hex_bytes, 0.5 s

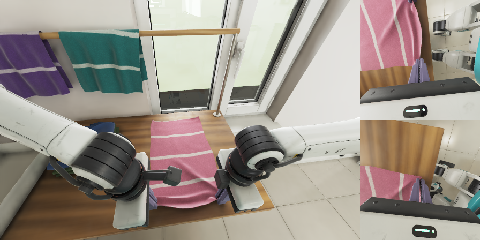R 125 453 148, -4 100 1, 12 2 -99, 4. L -76 423 125, 9 99 8, 13 7 -99, 2. Base. Head 0 42. Camera 467, 0 67 74, 100 0 0

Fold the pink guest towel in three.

8007D47FE800800800F3E800800800800800800FFF800800800800800
